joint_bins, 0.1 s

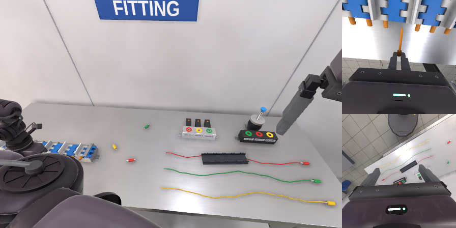R joints 166 18 -118 104 -78 68 159, 357 -68 495, 0 0 -100, -9 100 0, 110. L joints 65 123 -103 86 -65 15 -97, 54 671 87, -12 -7 -99, 50 -87 1, 10. Torso joints 854. Base. Camera 120 51 670, 60 41 -69, 57 -82 0

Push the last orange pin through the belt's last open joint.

128 128 128 128 128 128 128 255 129 123 121 124 133 130 129 1 128 128 128 128
